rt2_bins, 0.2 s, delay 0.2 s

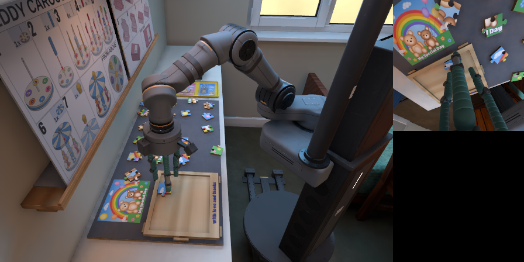R 171 555 47, -1 1 -100, 93 -38 -1, 58. Base. Camera -301 779 633, 64 -46 -61, -58 -82 1

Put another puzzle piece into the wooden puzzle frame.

0 155 101 128 127 128 80 139 128 128 128
